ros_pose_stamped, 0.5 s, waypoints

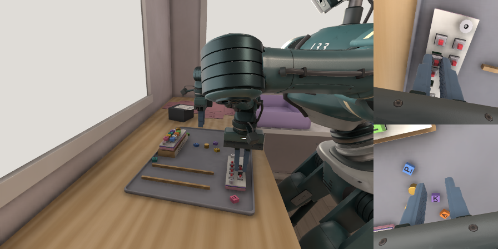R 413 -233 93, 0 0 -100, -11 -99 0, 28. L 276 45 50, 0 0 -100, 99 -12 0, 13. Base. Camera 376 629 390, 11 -94 -33, -99 -12 0
right_pose: {position: {x: 0.4131, y: -0.2333, z: 0.0935}, orientation: {x: -0.998, y: 0.056, z: -0.001, w: 0.001}}
right_gripper: {position: 0.0276}
left_pose: {position: {x: 0.2761, y: 0.0450, z: 0.0495}, orientation: {x: -0.748, y: -0.663, z: 0.001, w: 0.002}}
left_gripper: {position: 0.0126}
base: {forward: 0.0000, left: 0.0000, turn_left: 0.000}

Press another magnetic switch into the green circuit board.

right_pose: {position: {x: 0.4129, y: -0.2334, z: 0.0932}, orientation: {x: -0.998, y: 0.057, z: -0.001, w: 0.001}}
left_pose: {position: {x: 0.2769, y: 0.0445, z: 0.0423}, orientation: {x: -0.749, y: -0.663, z: 0.000, w: 0.002}}
left_gripper: {position: 0.0000}
base: {forward: 0.0001, left: 0.0000, turn_left: 0.000}
